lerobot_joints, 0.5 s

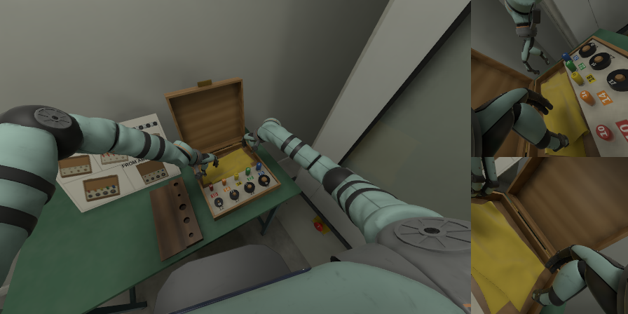R joints 38 34 -30 75 63 -67 21, 579 -215 92, 0 0 -100, 91 41 0, 42, tips 13 12 104, 18 66 106, 4 67 105. L joints 97 23 -126 82 51 -9 74, 494 -15 97, 0 0 -100, -60 80 0, 50, tips 13 -8 105, 17 -71 106, 3 -70 105. Torso joints 389. Base. Head -14 49. Camera 78 -21 657, 63 -16 -76, -25 -97 0
{"right_j1.pos": 38.4, "right_j2.pos": 33.7, "right_j3.pos": -30.1, "right_j4.pos": 75.0, "right_j5.pos": 63.3, "right_j6.pos": -67.1, "right_j7.pos": 20.6, "right_grip.pos": 52, "right_thumb_x.pos": 12.8, "right_thumb_y.pos": 12.1, "right_thumb_z.pos": 104.3, "right_index_x.pos": 17.8, "right_index_y.pos": 66.4, "right_index_z.pos": 105.5, "right_middle_x.pos": 3.7, "right_middle_y.pos": 66.9, "right_middle_z.pos": 105.4, "left_j1.pos": 96.9, "left_j2.pos": 22.7, "left_j3.pos": -126.1, "left_j4.pos": 82.0, "left_j5.pos": 50.8, "left_j6.pos": -9.3, "left_j7.pos": 74.3, "left_grip.pos": 62, "left_thumb_x.pos": 12.8, "left_thumb_y.pos": -8.0, "left_thumb_z.pos": 104.8, "left_index_x.pos": 17.5, "left_index_y.pos": -70.6, "left_index_z.pos": 105.7, "left_middle_x.pos": 3.2, "left_middle_y.pos": -70.2, "left_middle_z.pos": 105.4, "t1.pos": 388.6, "forward.pos": 0.0, "left.pos": 0.0, "turn_left.pos": 0.0, "pan.pos": -14.2, "tilt.pos": 48.7}

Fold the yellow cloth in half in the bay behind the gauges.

{"right_j1.pos": 39.6, "right_j2.pos": 34.0, "right_j3.pos": -30.2, "right_j4.pos": 68.5, "right_j5.pos": 77.3, "right_j6.pos": -64.3, "right_j7.pos": -3.5, "right_grip.pos": 53, "right_thumb_x.pos": 12.7, "right_thumb_y.pos": 12.1, "right_thumb_z.pos": 104.9, "right_index_x.pos": 17.9, "right_index_y.pos": 66.8, "right_index_z.pos": 105.9, "right_middle_x.pos": 3.7, "right_middle_y.pos": 67.0, "right_middle_z.pos": 105.4, "left_j1.pos": 88.6, "left_j2.pos": 23.9, "left_j3.pos": -114.9, "left_j4.pos": 81.6, "left_j5.pos": 51.8, "left_j6.pos": -33.4, "left_j7.pos": 91.8, "left_grip.pos": 62, "left_thumb_x.pos": 12.8, "left_thumb_y.pos": -7.6, "left_thumb_z.pos": 104.8, "left_index_x.pos": 17.4, "left_index_y.pos": -70.8, "left_index_z.pos": 105.7, "left_middle_x.pos": 3.2, "left_middle_y.pos": -70.2, "left_middle_z.pos": 105.4, "t1.pos": 388.6, "forward.pos": 0.0, "left.pos": 0.0, "turn_left.pos": 0.0, "pan.pos": -14.2, "tilt.pos": 48.7}
